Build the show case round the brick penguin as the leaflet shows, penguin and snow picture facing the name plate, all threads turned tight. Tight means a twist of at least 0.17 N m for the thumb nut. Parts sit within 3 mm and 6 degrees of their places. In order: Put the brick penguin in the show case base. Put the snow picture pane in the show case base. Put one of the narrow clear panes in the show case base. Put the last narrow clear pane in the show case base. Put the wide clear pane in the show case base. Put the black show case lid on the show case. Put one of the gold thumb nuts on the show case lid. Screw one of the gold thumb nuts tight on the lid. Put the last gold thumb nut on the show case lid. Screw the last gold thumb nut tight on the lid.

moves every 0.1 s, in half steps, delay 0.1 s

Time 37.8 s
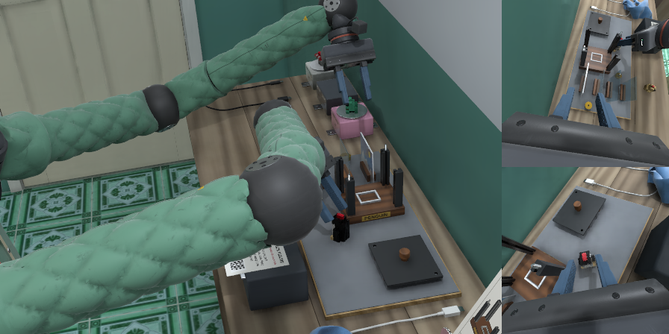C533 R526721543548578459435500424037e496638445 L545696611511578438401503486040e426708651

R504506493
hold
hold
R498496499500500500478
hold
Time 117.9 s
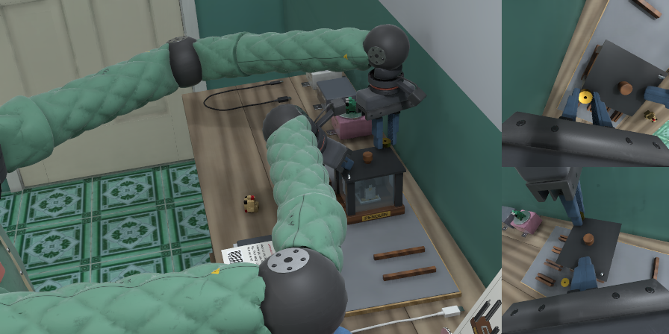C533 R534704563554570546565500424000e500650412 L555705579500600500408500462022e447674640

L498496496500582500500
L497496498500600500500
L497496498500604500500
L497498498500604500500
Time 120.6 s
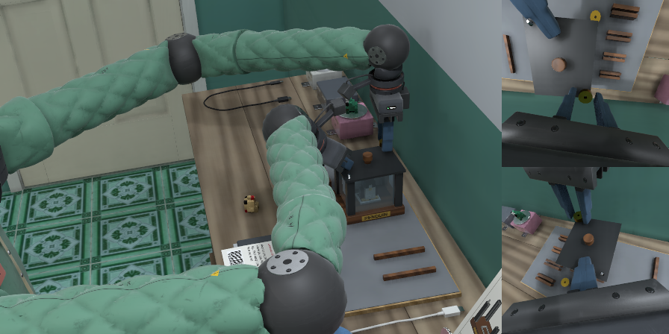C533 R534704563554570546565500424000e500650412 L555705579499600500487500599033e446672640

L497496498501398498500
L498496499501396498500
L499496497500396500500e511500490
L499496497500398500500
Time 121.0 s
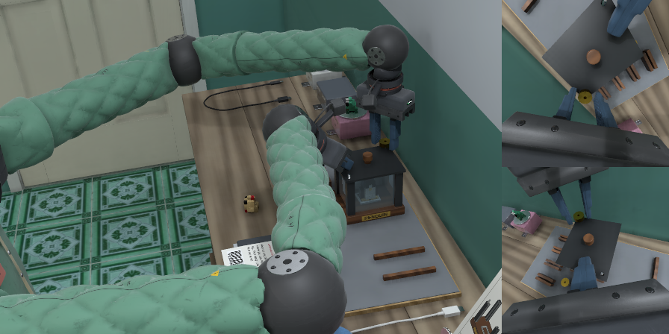C533 R534704563554570546565500424000e500650412 L555705580500600500421500561033e446673640

L499496497500396500500
L497498498500396500500
L499496497502406501500
L499496497502442501500
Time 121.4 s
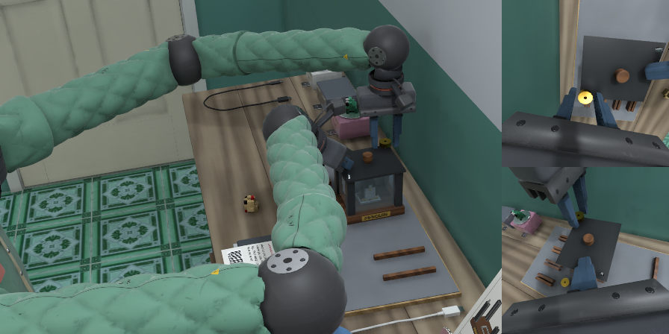C533 R534704563554570546565500424000e500650412 L555705579499600500401499487033e446673640

L498496496500478500500
hold
L498496499501500498484
hold
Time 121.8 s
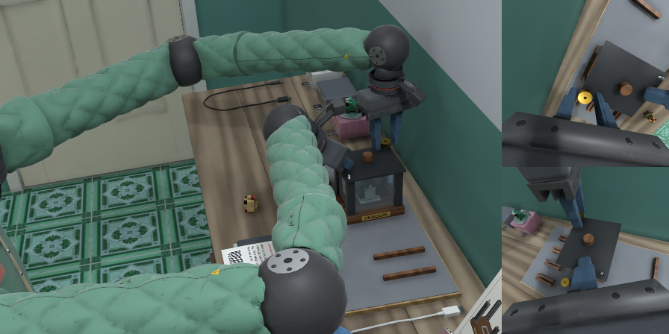C533 R534704563554570546565500424000e500650412 L555705579499600500408499461033e447673640

hold
hold
L498496499500508500500
L498496499500544500500
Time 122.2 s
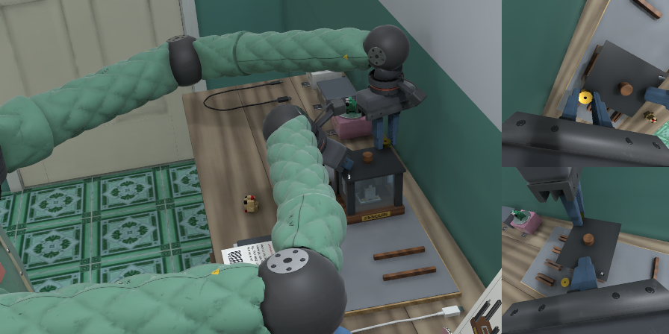C533 R534704563554570546565500424000e500650412 L555705579500600500408500461022e447673640

L498496499500582500500
L499496497500600500500
L499496497500606500500
L499496497499604502500
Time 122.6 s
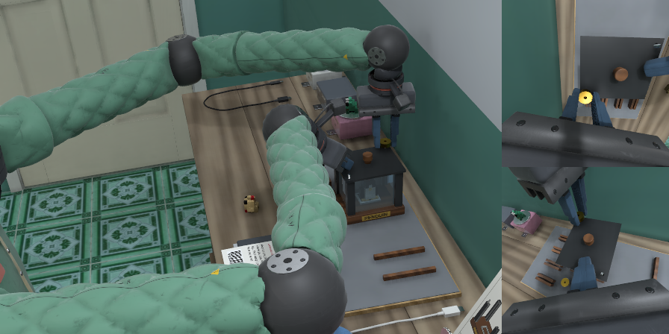C533 R534704563554570546565500424000e500650412 L555705579500600500401500512022e446673640

L499496497499602502500
L499496497500604500500
L499496497500602500500
L499496497500606500500
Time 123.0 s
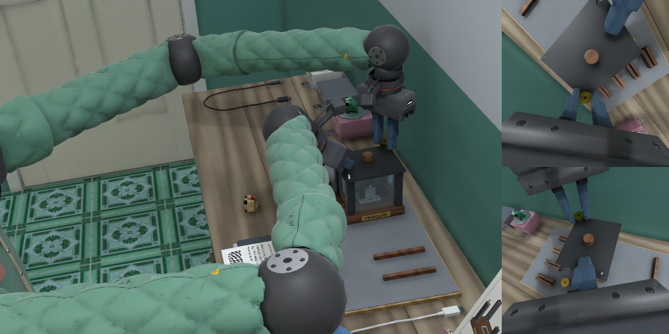C533 R534704563554570546565500424000e500650412 L555705579499600500438499578022e446672640

L499496497500606500500
L499496497500604500500
L499498497498598499500
L499496497498560499500
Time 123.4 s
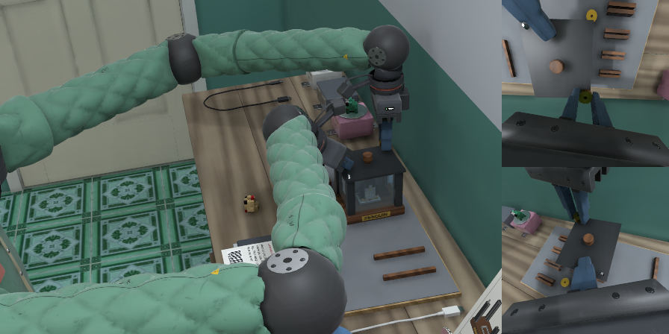C533 R534704563554570546565500424000e500650412 L555705579499600501512499599022e446672640

L499496497500522500500
hold
hold
L499496497500500500511
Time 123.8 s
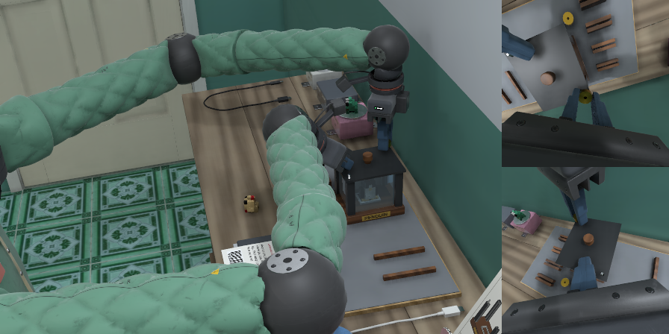C533 R534704563554570546565500424000e500650412 L555705579500600500538500592022e446672640

hold
hold
L498498496500498500500
hold
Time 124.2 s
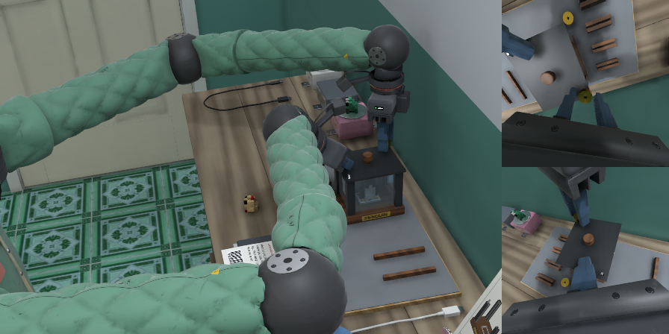C533 R534704563554570546565500424000e500650412 L555705579499600500538500592033e446672640

hold
L498496499
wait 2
L498496499500456500500
L498496499500412500500
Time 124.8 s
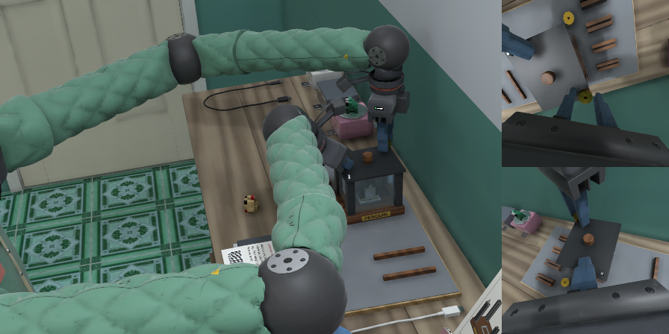C533 R534704563554570546565500424000e500650412 L555705579499600500533500594033e446672640

L498496496500400500500
L498496496500398500500e510500492
L497496498503394499500
L498494499503396499500
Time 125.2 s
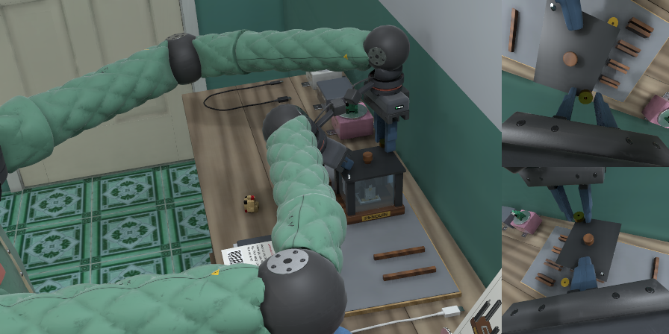C533 R534704563554570546565500424000e500650412 L555705579499600500459500591033e446672640

L499494497500396500500
L498496499500394500500
L498498499500398500500
L497496498501396498500
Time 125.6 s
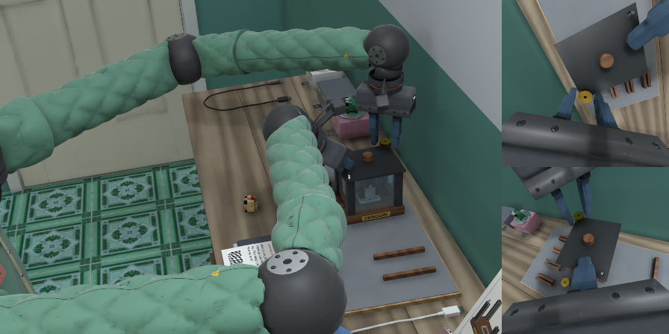C533 R534704563554570546565500424000e500650412 L555705580499600500410499545033e446672640

L497496498501396498500
L499496497500402500500
L499496497500438500500
hold
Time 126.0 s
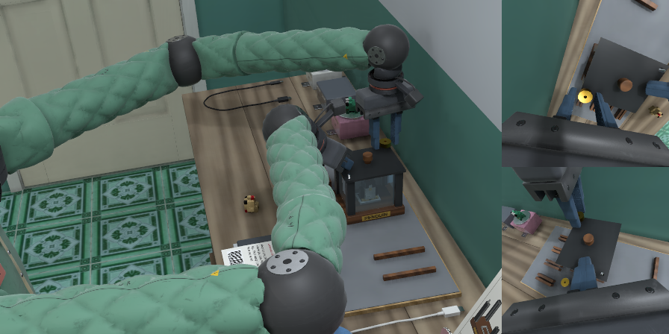C533 R534704563554570546565500424000e500650412 L555705580499600500407499464033e446673640

hold
L498496499500500500484
hold
hold
hold
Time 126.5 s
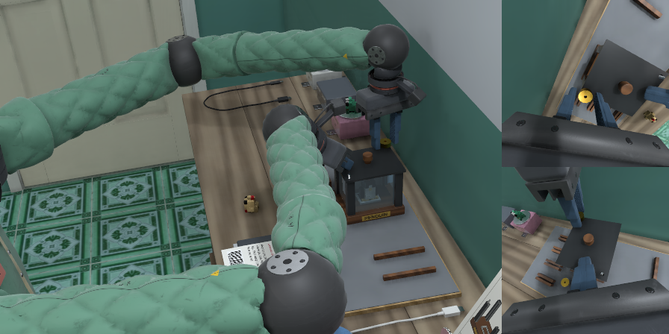C533 R534704563554570546565500424000e500650412 L555705580500600500408500461027e446673640

hold
hold
L498496496500508500500
L498496496500544500500
L498496496500584500500
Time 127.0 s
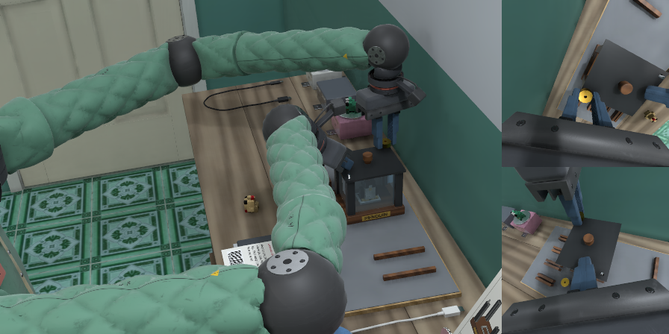C533 R534704563554570546565500424000e500650412 L555705580500600500407500463022e446673640

L498496496500602500500
L498498496500604500500
L498498496500604500500
L497498498499606502500
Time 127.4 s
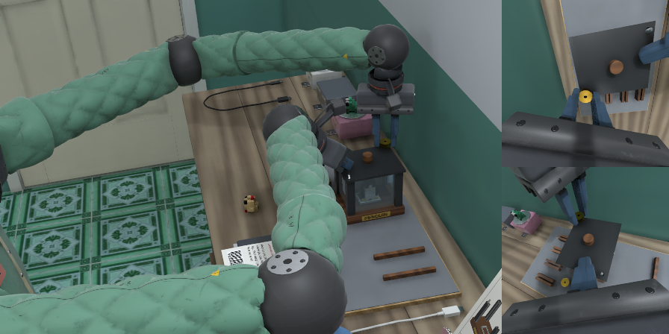C533 R534704563554570546565500424000e500650412 L555705580500600500405500530022e446673640

L497498498499606502500
L497498498500604500500
L497498498500604500500
L497498498499602502500
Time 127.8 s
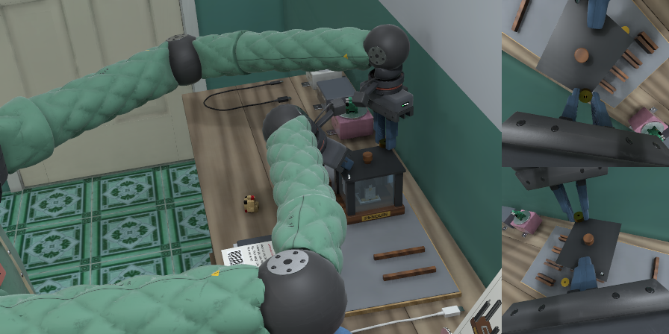C533 R534704563554570546565500424000e500650412 L555705580500600500455500589022e446672640

L497498498499602502500e511500490
L497498498500598500500
L497498498500560500500
L497498498500522500500
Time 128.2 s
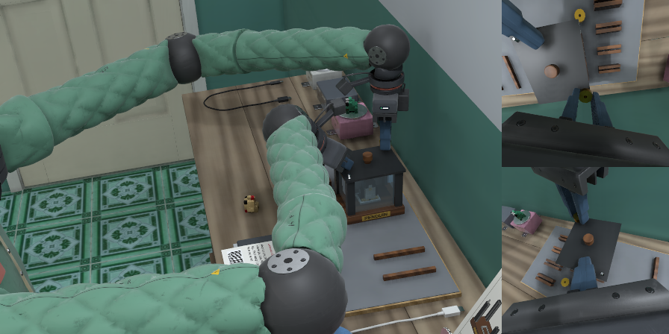C533 R534704563554570546565500424000e500650412 L555705579500600500529500596022e446671640

hold
hold
L496498500500500500511
hold
hold
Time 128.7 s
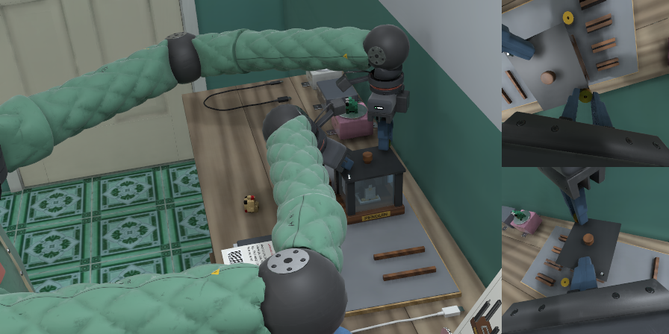C533 R534704563554570546565500424000e500650412 L555705579500600500538500592022e446671640

L497498498
hold
hold
hold
hold
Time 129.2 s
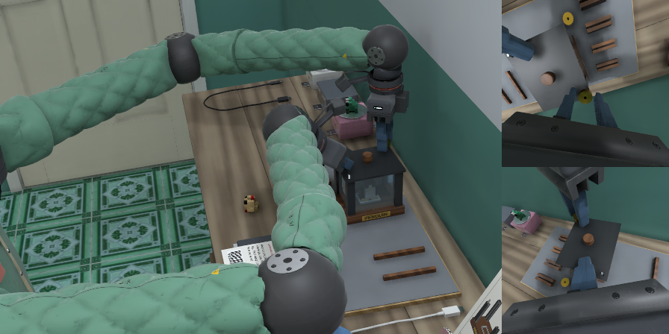C533 R534704563554570546565500424000e500650412 L555705580500600500538500592033e446671640

L499496497
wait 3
L499498497500456500500
L499498497502412501500
L499496497502398501500
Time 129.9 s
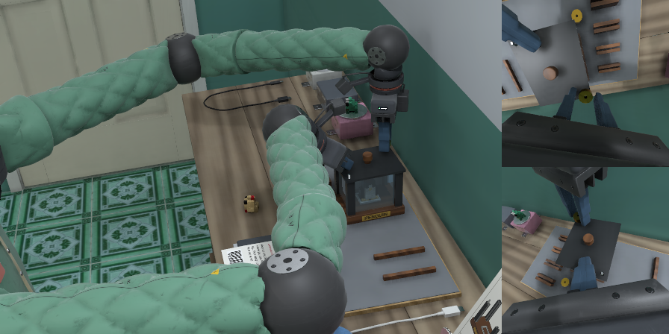C533 R534704563554570546565500424000e500650412 L555705579500600500516500599033e446672640

L498496496500398500500
L497496498500398500500
L498496499501396498500
L499496497501398498500e510500492
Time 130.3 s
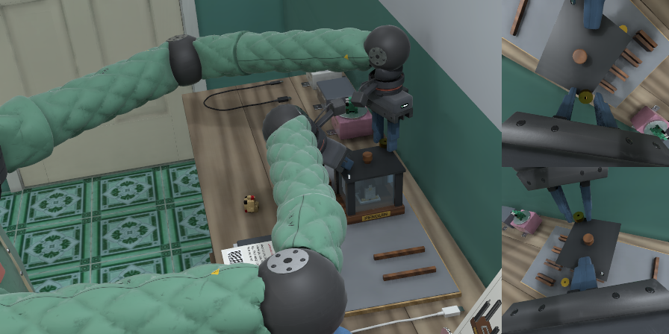C533 R534704563554570546565500424000e500650412 L555705579499600500442499582033e447673640

L497496498500396500500
L498494499500394500500
L499496497500396500500
L499498497500396500500
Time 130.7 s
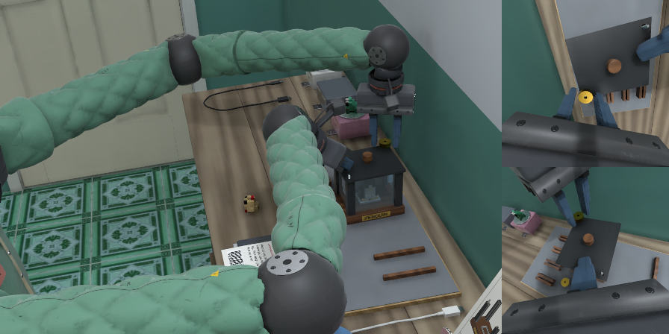C533 R534704563554570546565500424000e500650412 L555705580499600500401499516033e446672640

L497498498503404499500
L497496498503442499500
L499496497500480500500
L499496497
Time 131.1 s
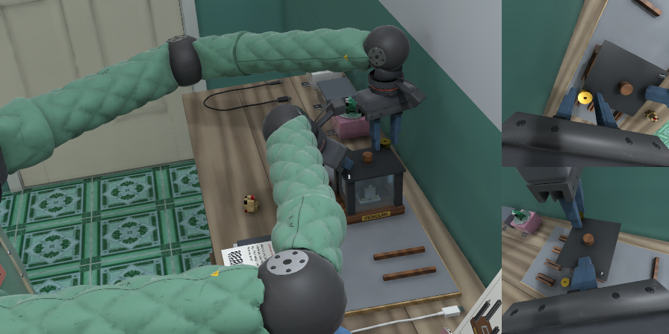C533 R534704563554570546565500424000e500650412 L555705579499600500408500462033e447673640

L498496499500500500484
hold
hold
L498496496
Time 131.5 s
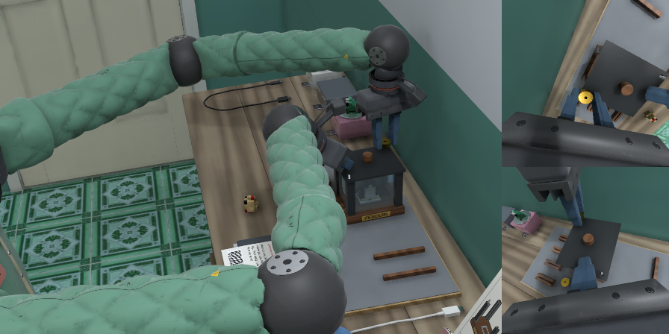C533 R534704563554570546565500424000e500650412 L555705580499600500408499461022e447673640

L499496497500508500500
L499496497500544500500
L499496497500582500500
L499496497500598500500
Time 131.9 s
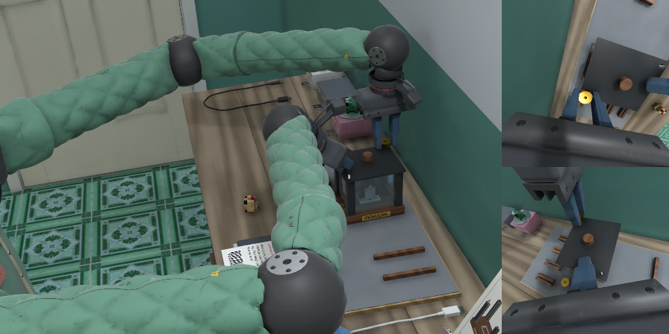C533 R534704563554570546565500424000e500650412 L555705580499600500403499475022e447673640

L499496497498604499500
L499496497498606499500
L499496497500604500500
L499496497500604500500
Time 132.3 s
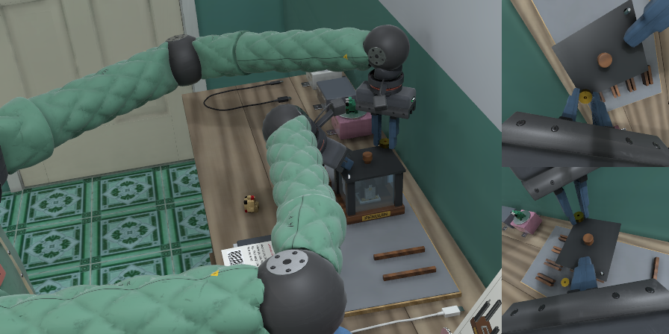C533 R534704563554570546565500424000e500650412 L555705580499600500418499557022e446673640

L499496497500604500500
L499498497500604500500
L499498497500604500500
L499498497500604500500
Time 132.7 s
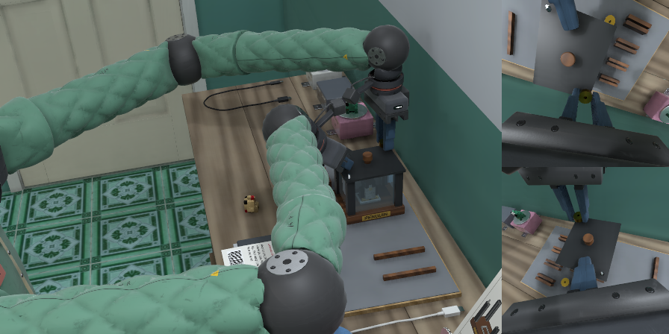C533 R534704563554570546565500424000e500650412 L555705580500600500482500598022e446672640

L499498497499596502500e511498490
L499498497499558502500
L499498497500522500500
hold
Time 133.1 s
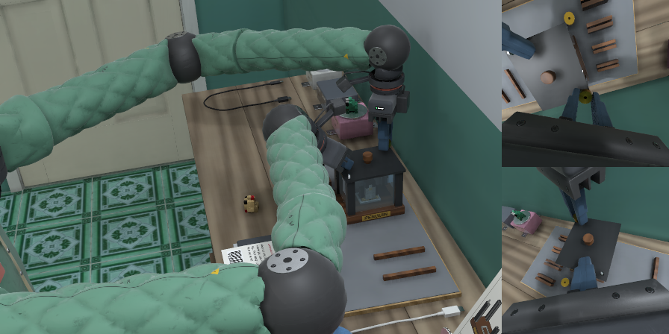C533 R534704563554570546565500424000e500650412 L555705580499600500537500593022e446671640

hold
L498498496500500500511
hold
hold
L499496497
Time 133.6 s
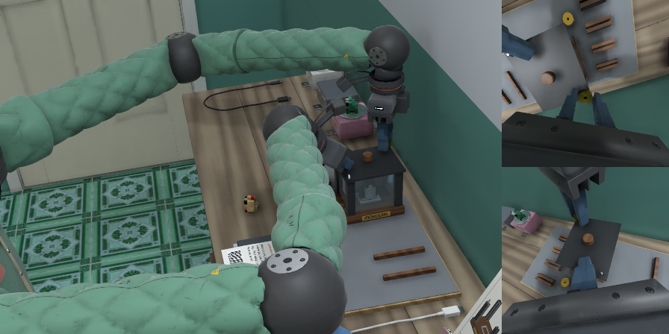C533 R534704563554570546565500424000e500650412 L555705579499600500538500592033e446671640

hold
hold
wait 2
L498496499501456498500
L498496499501412498500
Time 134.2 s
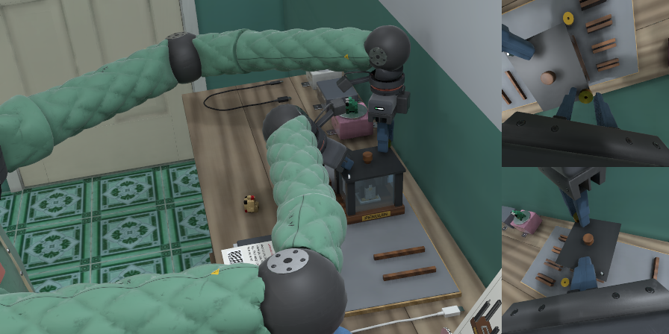C533 R534704563554570546565500424000e500650412 L555705579499600500534500594033e447671640

L497496498500396500500
L497496498500396500500
L499496497500398500500
L499496497500398500500
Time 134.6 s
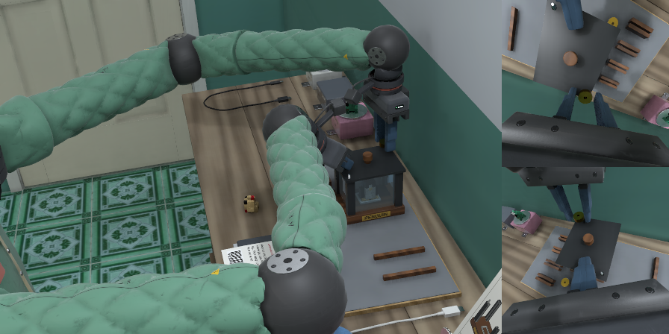C533 R534704563554570546565500424000e500650412 L555705580499600500459500591033e446672640

L497496498500396500500
L497496498501394498500
L498496499503398499500
L498496499502398501500e511500490
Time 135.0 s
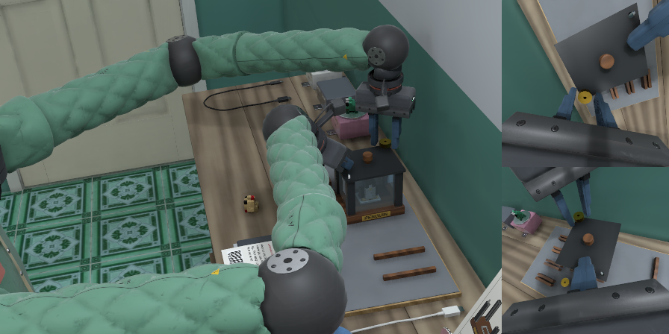C533 R534704563554570546565500424000e500650412 L555705580500600500407500536033e446673640

L499496497500394500500
L498494499500402500500
L497496498500442500500
L498498496501478498500
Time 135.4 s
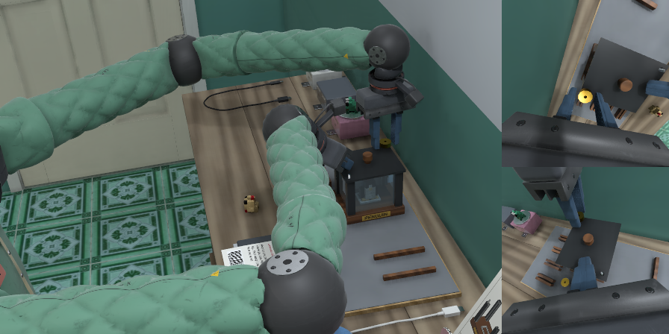C533 R534704563554570546565500424000e500650412 L555705580499600500406499465033e446673640

hold
L498496499500500500484
L498496499
hold
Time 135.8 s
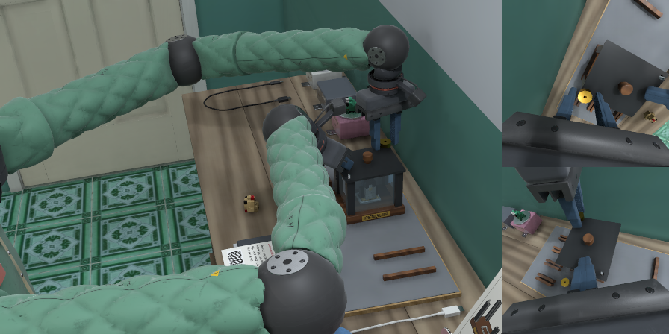C533 R534704563554570546565500424000e500650412 L555705580499600500408500461033e446673640

hold
hold
hold
L498496496500508500500
L498496496500544500500
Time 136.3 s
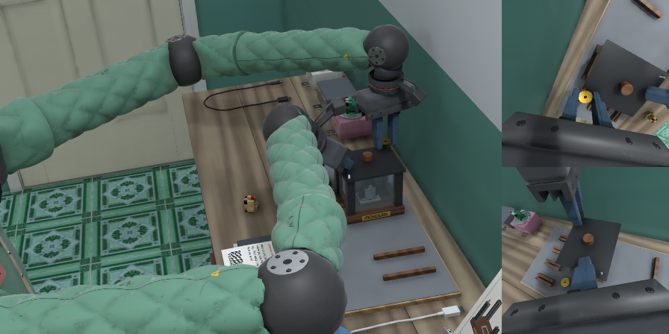C533 R534704563554570546565500424000e500650412 L555705580499600500408499461022e446673640

L498496496500584500500
L498496496500602500500
L498496496500604500500
L498496496500604500500
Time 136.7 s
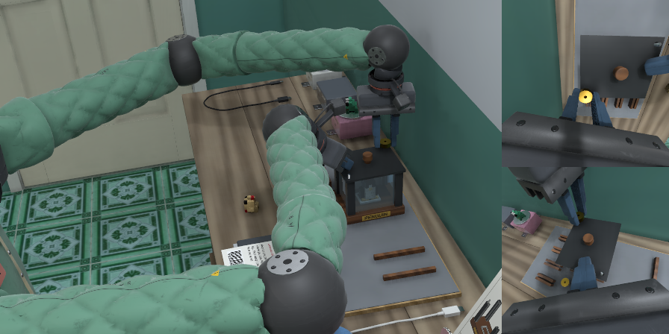C533 R534704563554570546565500424000e500650412 L555705580500600500401500512022e446673640

L498498496499604502500
L497498498499604502500
L497498498499604502500
L497496498499604502500
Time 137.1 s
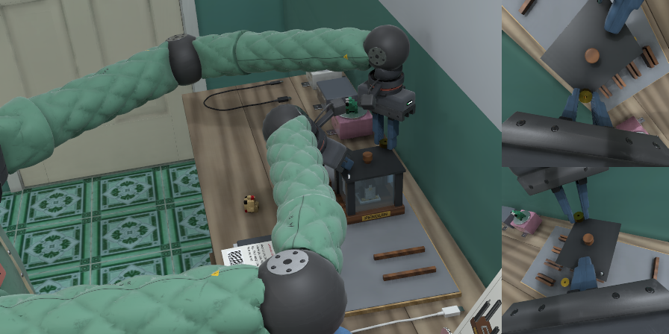C533 R534704563554570546565500424000e500650412 L555705580500600500438499578022e446672640

L497498498499606502500
L497498498500604500500
L497498498500600500500
L497498498500562500500
